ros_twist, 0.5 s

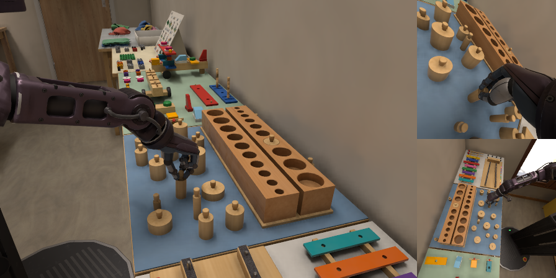R 235 -397 61, 0 0 -100, 99 -13 0, 5, tips 12 31 104, 21 47 106, 5 49 105, -9 34 53, -18 33 48. Base. Camera -116 -827 423, 64 62 -45, 70 -72 -1

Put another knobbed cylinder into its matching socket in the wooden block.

twist: {linear: {x: 0.024, y: 0.005, z: 0.077}, angular: {x: 0.00, y: 0.00, z: 0.00}}
gripper: {position: 0.000}
thumb: {thumb_x: 0.000, thumb_y: 0.000, thumb_z: 0.000}
index: {index_x: 0.000, index_y: 0.000, index_z: 0.000}
middle: {middle_x: 0.000, middle_y: 0.000, middle_z: 0.000}
ring: {ring_x: 0.000, ring_y: 0.000, ring_z: -0.005}
little: {little_x: 0.001, little_y: 0.002, little_z: -0.006}
cmd_vel: {linear: {x: 0.000, y: 0.000}, angular: {z: 0.000}}
